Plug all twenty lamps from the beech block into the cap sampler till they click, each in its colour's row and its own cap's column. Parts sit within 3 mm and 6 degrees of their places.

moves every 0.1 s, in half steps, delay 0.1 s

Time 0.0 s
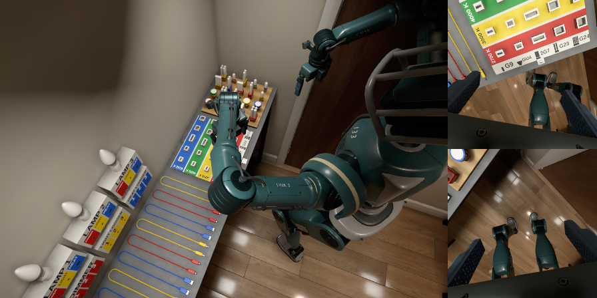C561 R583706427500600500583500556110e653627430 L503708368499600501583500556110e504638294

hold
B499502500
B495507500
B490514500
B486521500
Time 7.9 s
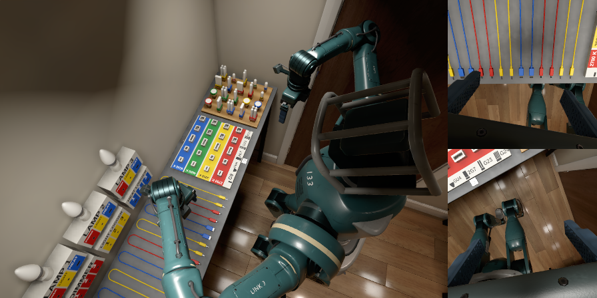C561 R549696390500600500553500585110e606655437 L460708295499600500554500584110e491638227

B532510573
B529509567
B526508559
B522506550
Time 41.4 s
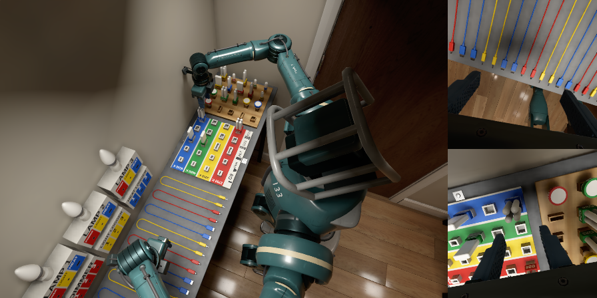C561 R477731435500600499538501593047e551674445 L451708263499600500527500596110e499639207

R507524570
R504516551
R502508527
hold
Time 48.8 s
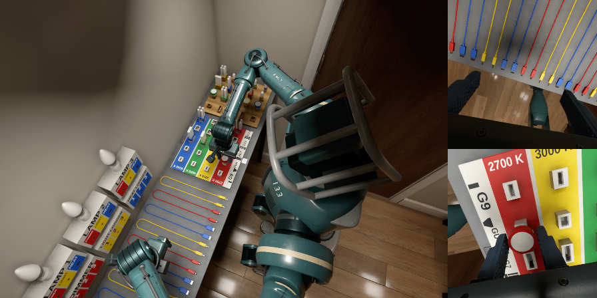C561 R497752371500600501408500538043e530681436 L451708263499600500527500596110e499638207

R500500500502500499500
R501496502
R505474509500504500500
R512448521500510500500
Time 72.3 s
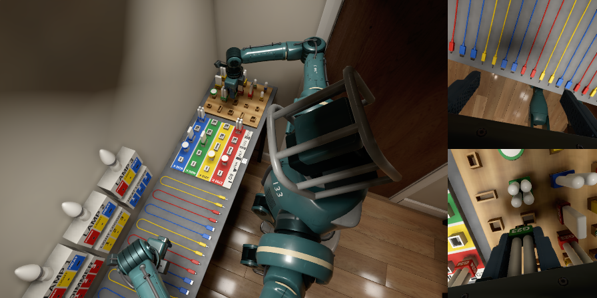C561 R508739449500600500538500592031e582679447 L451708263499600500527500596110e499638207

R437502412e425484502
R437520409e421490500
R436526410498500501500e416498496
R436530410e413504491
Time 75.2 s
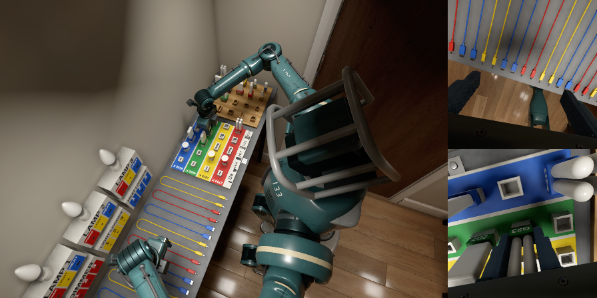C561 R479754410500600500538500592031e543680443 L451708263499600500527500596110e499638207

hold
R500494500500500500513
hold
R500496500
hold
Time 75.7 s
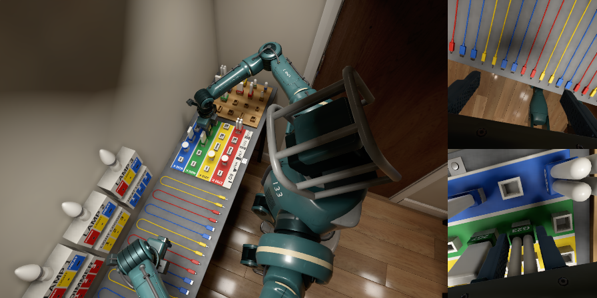C561 R479753410500600500538500592044e543680443 L451708263499600500527500596110e499638207

R500498500
R500472500
R500440500
R500414500e508468502
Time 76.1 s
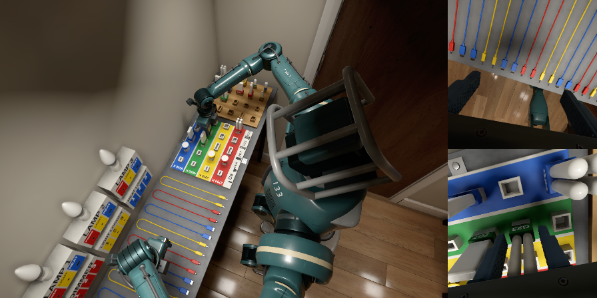C561 R479749410500600500538500592044e544678443 L451708263499600500527500596110e499638207

R501400502e507460500
R505394513e515462503
R514404531e524472505
R522434561e544486511
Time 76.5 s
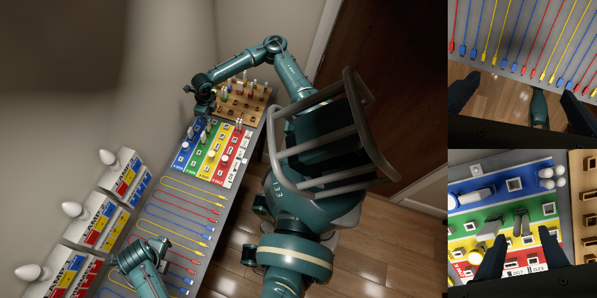C561 R480728411500600500538500592044e548670444 L451708263499600500527500596110e499638207

R531470588e558500515
R536504600
R537522601
R537534599
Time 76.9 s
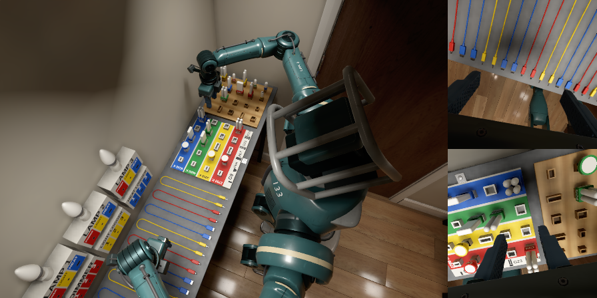C561 R486723430500600500538500592044e561672447 L451708263499600500527500596110e499638207

R536536597
R533534592
R530530582
R523522567
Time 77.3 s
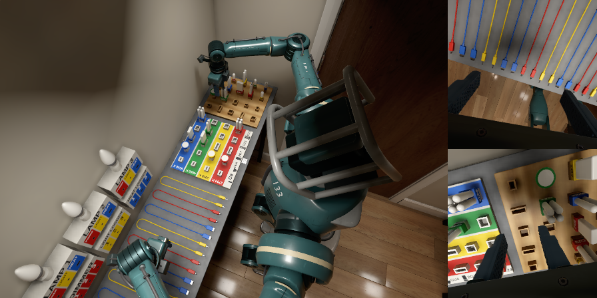C561 R494730450500600500538500592044e569676448 L451708263499600500527500596110e499638207

R517516548
R510508524
hold
R500500500
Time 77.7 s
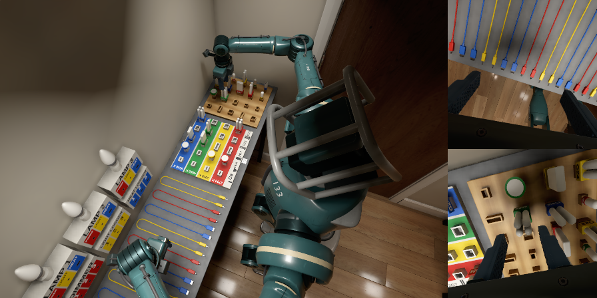C561 R497733459500600500538500592044e571676448 L451708263499600500527500596110e499638207

hold
R500506500
R499536498
R499568498
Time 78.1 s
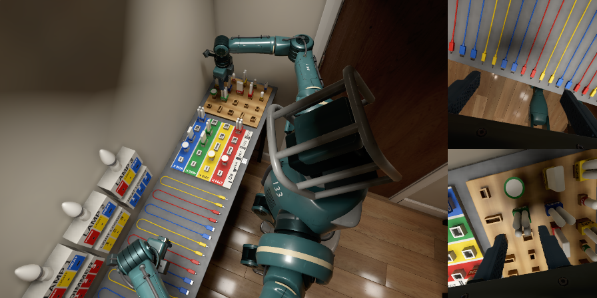C561 R497736458500600500538500592044e571677448 L451708263499600500527500596110e499638207

R500584500
R500582500e487508501
R500564500
R499542498
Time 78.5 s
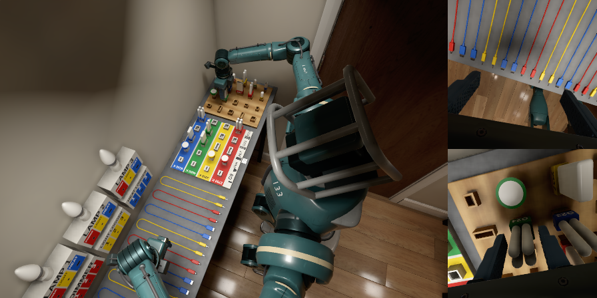C561 R497752458500600500538500592044e568679448 L451708263499600500527500596110e499637207

R500522500
hold
hold
hold
R500498500500500500460
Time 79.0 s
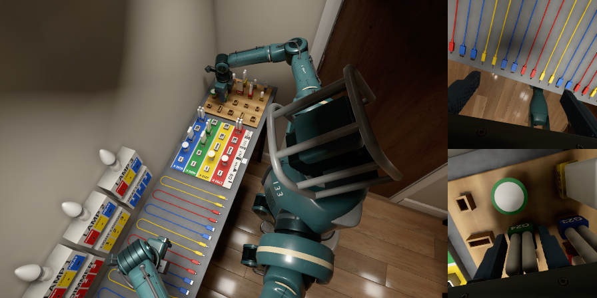C561 R497755458500600500538500592044e568680448 L451708263499600500527500596110e499638207

R500498500500500500460
R500500500500500500460
hold
hold
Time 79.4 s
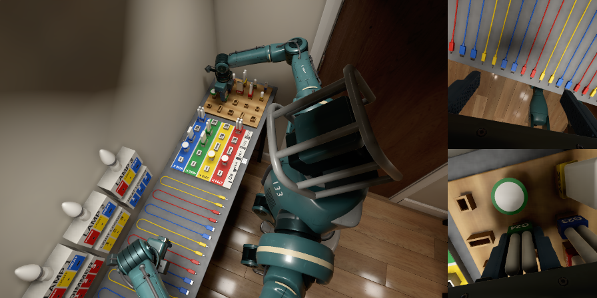C561 R497755458500600500538500592031e568680448 L451708263499600500527500596110e499638207

hold
R500484500
R500458500
R498430492
R494414478
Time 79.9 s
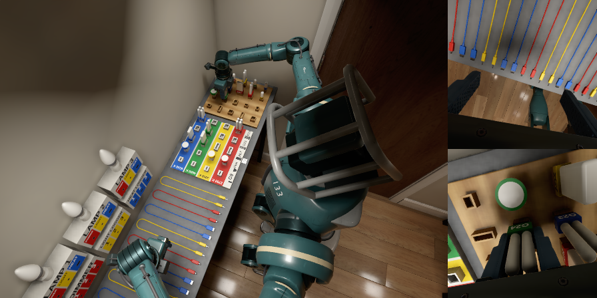C561 R497749458500600500538500592031e569679448 L451708263499600500527500596110e499638207

R484428454
R472462426
R467500408e464492498 Le501500502
R466526404e459494497
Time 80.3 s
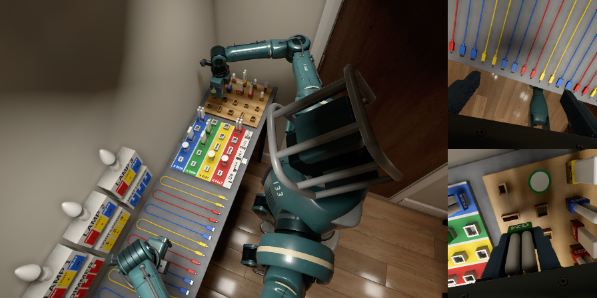C561 R493737446500600501538499592031e568677448 L451708263499600500527500596110e499638207

R468536410498500501500
R471538415
R477534433
R484532454
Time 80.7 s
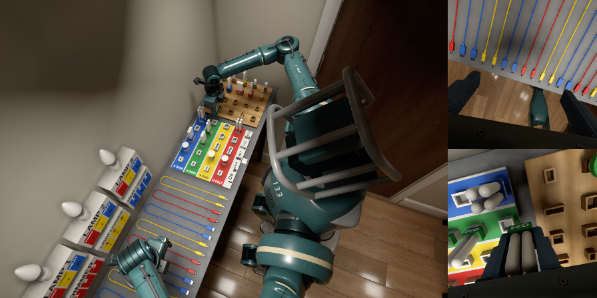C561 R485745426500600500538500592031e556677446 L451708263499600500527500596110e499638207

R493522476
R497510490
hold
hold
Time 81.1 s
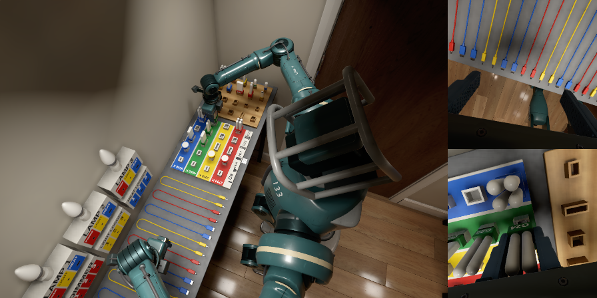C561 R484748423500600500538500592031e554678446 L451708263499600500527500596110e499638207

hold
R500504500
R500510500
R500516500
R500518500
R500522500
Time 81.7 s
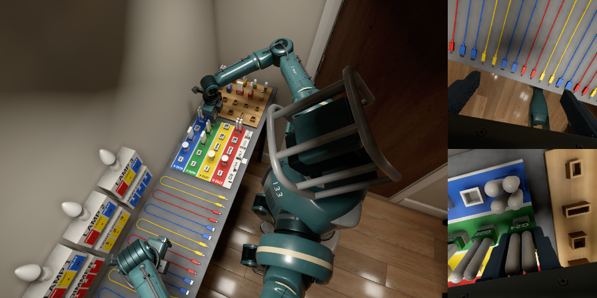C561 R484751423500600500538500592031e553679446 L451708263499600500527500596110e499638207

R500526500
R500532500
R500532500
R500532500
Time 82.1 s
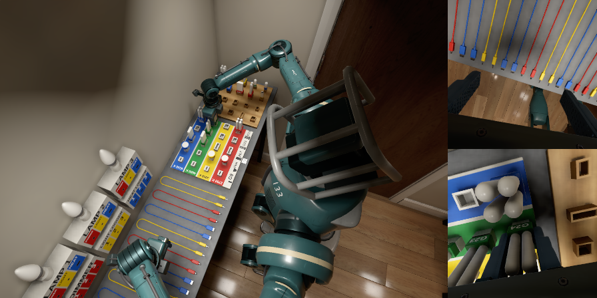C561 R484754423500600500538500592031e552680445 L451708263499600500527500596110e499638207

hold
hold
hold
R500514500
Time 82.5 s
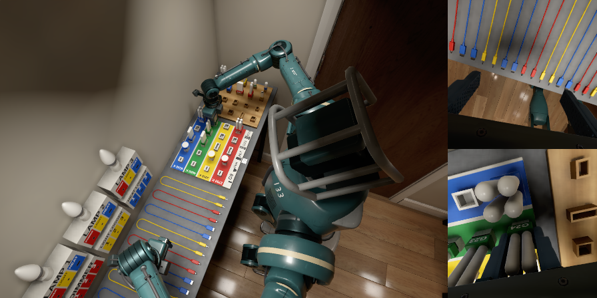C561 R484754423500600500538500592031e553680445 L451708262499600500527500596110e499638207

R500498500e501490502
R500496500e500490500
hold
hold
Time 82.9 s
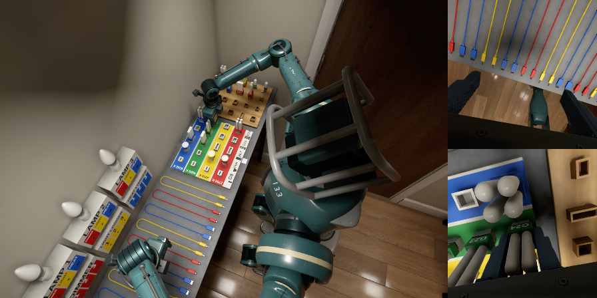C561 R484754423500600500538500592031e553679446 L451708263499600500527500596110e499638207

hold
R500494500500500500516
hold
R500496500
hold
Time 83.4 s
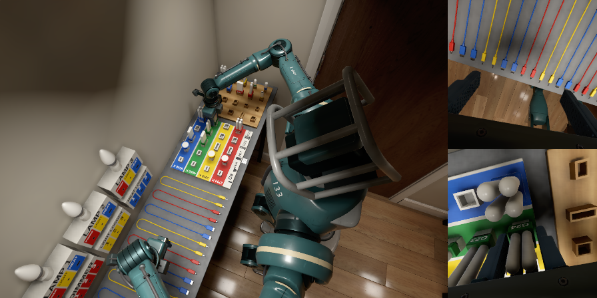C561 R484753423500600500538500592046e553679446 L451708263499600500527500596110e499638207

R500498500
R500474500
R500446500
R500422500
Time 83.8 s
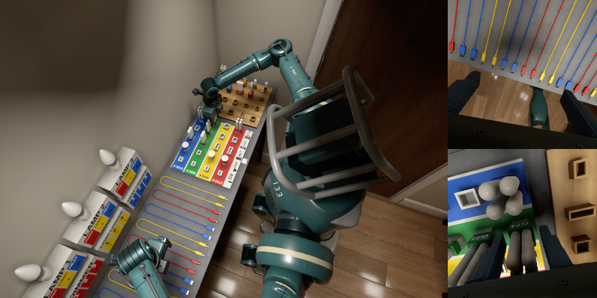C561 R484750423500600500538500592047e554678446 L451708263499600500527500596110e499638207

R500408504
R501408525
R499420549
R498452575
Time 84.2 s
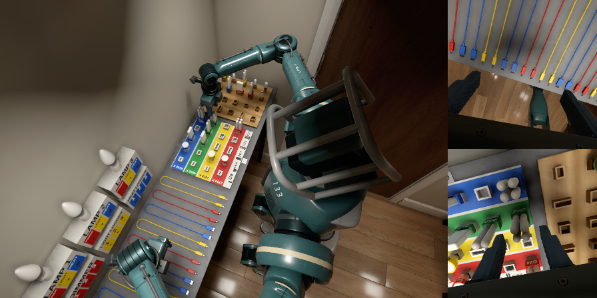C561 R484731427500600500538500592047e557673446 L451708263499600500527500596110e499638207

R498484594e513496502
R500508602e510496501
R499520600
R497524590
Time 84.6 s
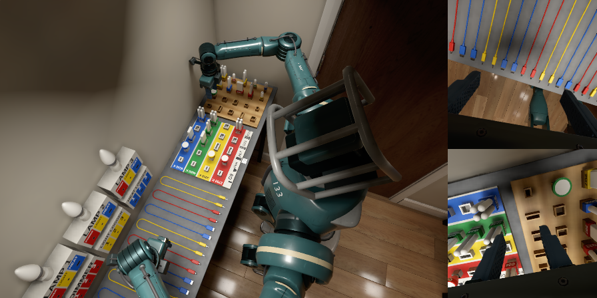C561 R484728446500600500538500592047e559673447 L451708263499600500527500596110e499638207

R497524581
R498518564
R500514547
R501508525
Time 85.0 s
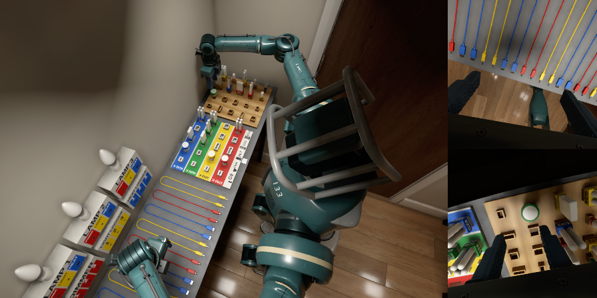C561 R484732462500600500538500592047e557675446 L451708263499600500527500596110e499638207

hold
hold
hold
R499530498
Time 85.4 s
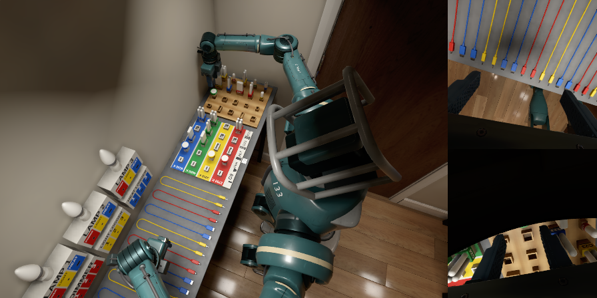C561 R484733464500600500538500592047e556675446 L451708263499600500527500596110e499638207

R499562498
R499580498499500498500
R500574500
R500558500
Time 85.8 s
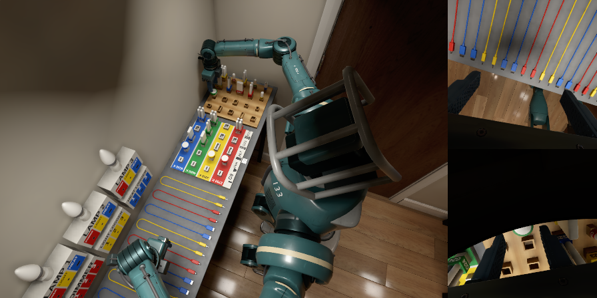C561 R484746464501600500538500592047e555679446 L451708263499600500527500596110e499638207

R500538500
R500520500
R500506500
hold
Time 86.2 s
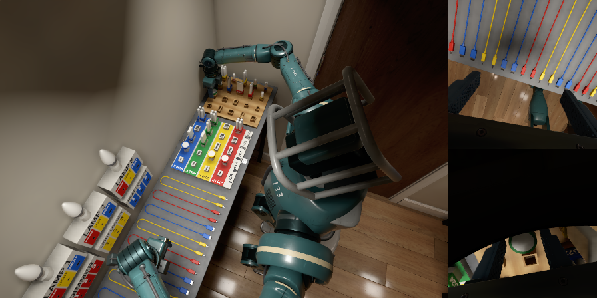C561 R484753464501600500538500592047e554681446 L451708263499600500527500596110e499638207

hold
hold
R500500500500500500460
R500500500500500500460
R500500500500500500460
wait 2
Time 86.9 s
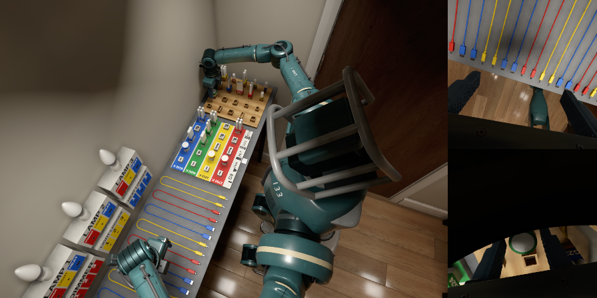C561 R484753464501600500538500592038e554681446 L451708263499600500527500596110e499638207

R500500500500500500462
hold
hold
R500496500
R499470498e504484502
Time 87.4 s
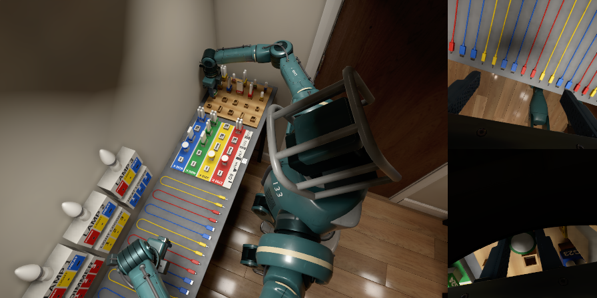C561 R484753464501600500538500592034e554681446 L451708263499600500527500596110e499638207

R499442494e508478502
R497420479e508476502
R492414458e507472500
R486424434
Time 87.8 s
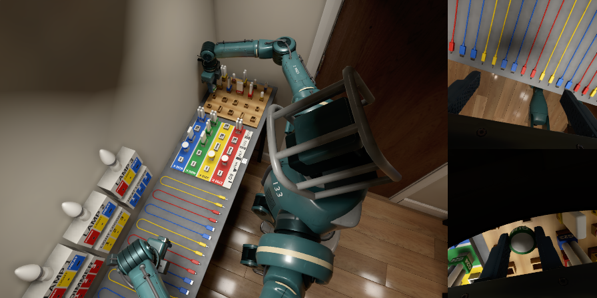C561 R483738459500600500538500592034e556676446 L451708263499600500527500596110e499638207

R483444412
R482464402
R480476398
R479484394
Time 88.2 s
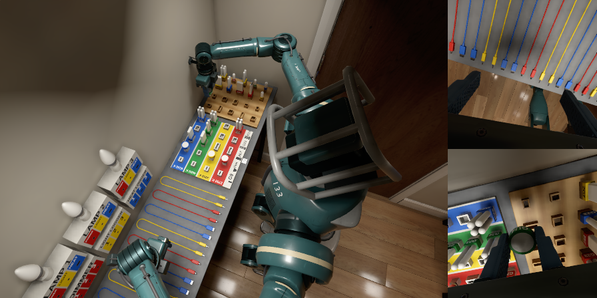C561 R479729442501600500538500592034e554673446 L451708263499600500527500596110e499638207

R478486392e463486489
R479488394e457486486
R479488394e456486484
R481488393e448488479
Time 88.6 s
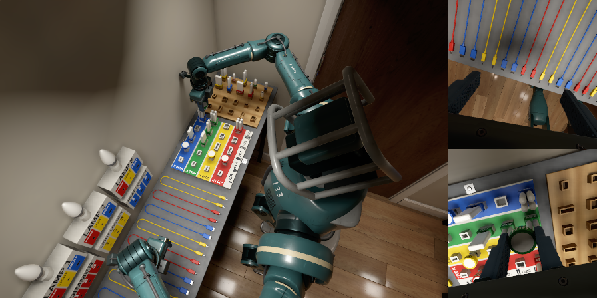C561 R474726416501600500538500592034e544670442 L451708263499600500527500596110e499638207

R479488394e443486473
R479496394e441490470
R480510398e439498467
R483538408e444508468
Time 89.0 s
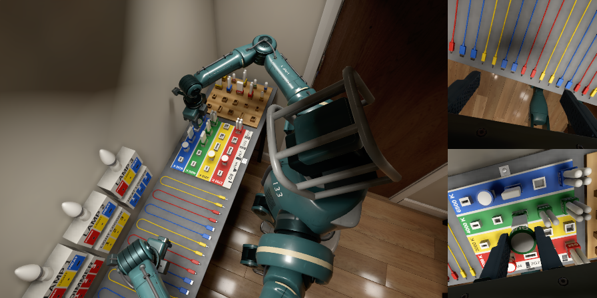C561 R470725394501600500538500592034e531668436 L451708263499600500527500596110e499638207

R486562425e449520469
R491580454e468530482
R495584480e483536491
R500572496e495532499
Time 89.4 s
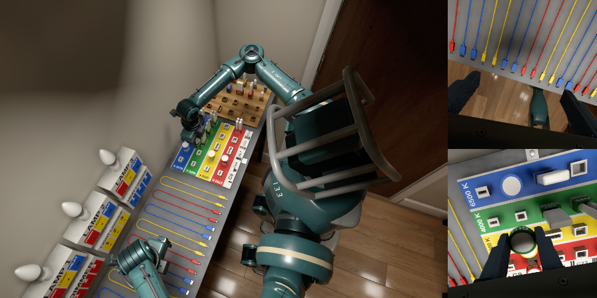C561 R468738383501600500538500592034e524672432 L451708263499600500527500596110e499638207

R500552500e497524499
R500526500e501514502
Re500504500
hold
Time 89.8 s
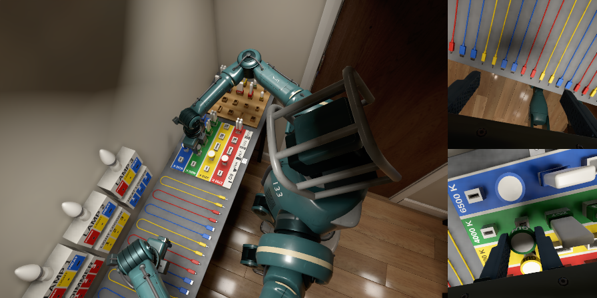C561 R468748383500600500538500592034e523677431 L451708263499600500527500596110e499638207

hold
R500504500
R500508500
R500514500
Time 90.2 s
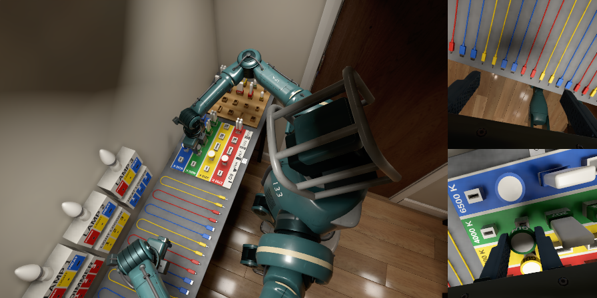C561 R468748383501600500538500592034e523677431 L451708263499600500527500596110e499638207

R500518500
R500518500
R500518500
R500524500
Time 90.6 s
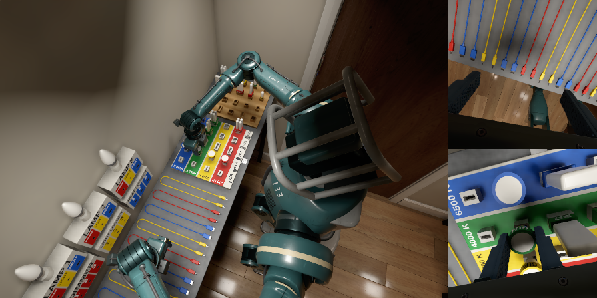C561 R468752383500600500538500592034e522679431 L451708263499600500527500596110e499638207

R500530500
R500532500
hold
hold
hold
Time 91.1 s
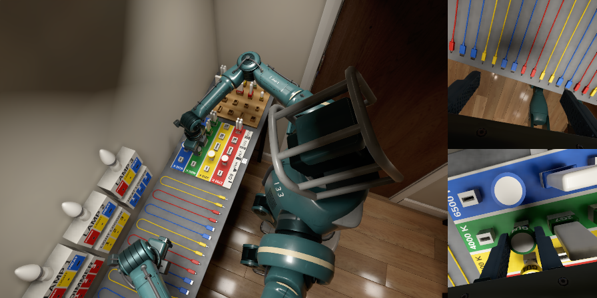C561 R468752383500600500538500592034e522680430 L451708263499600500528500596110e499638207

R500514500
R500498500
R500496500
hold
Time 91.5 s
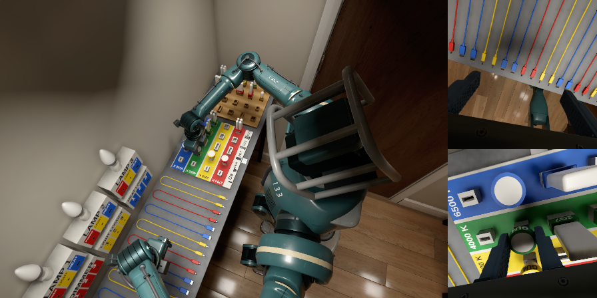C561 R468752383500600500538500592034e522680431 L451708263499600500527500596110e499638207

hold
hold
R500496500500498500512
hold
hold
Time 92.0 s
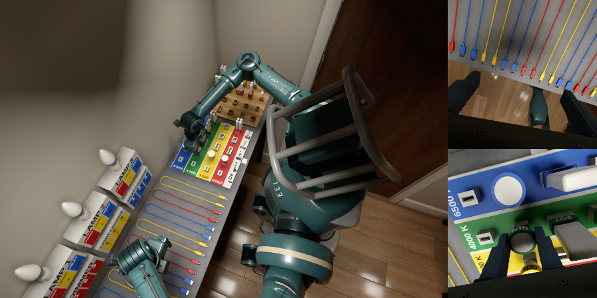C561 R468752383500600500538500593037e522680431 L451708263499600500527500596110e499638207

hold
R500496500
R502472499
R500442500e504470502
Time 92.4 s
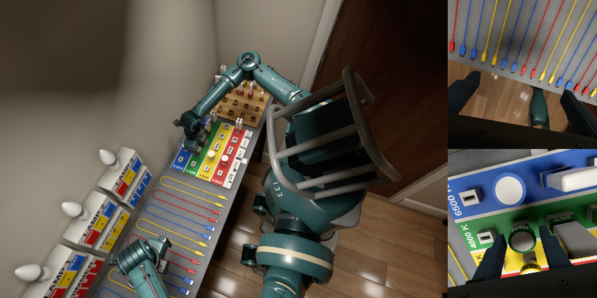C561 R468751383500600500537500593046e523679431 L451708263499600500527500596110e499638207

R501414502e506458503
R506404506e513456506
R526416524e536462521
R547440549
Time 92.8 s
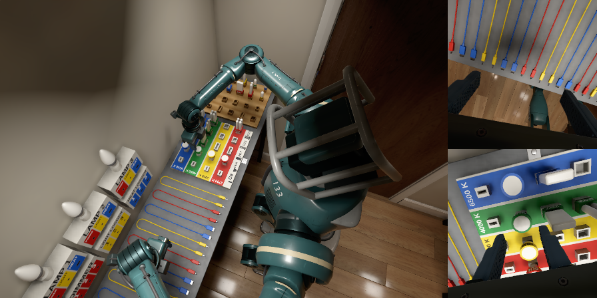C561 R469733384500600500537500593046e527670433 L451708263499600500527500596110e499638207

R567470567
R574496575
R575508576
R575508576
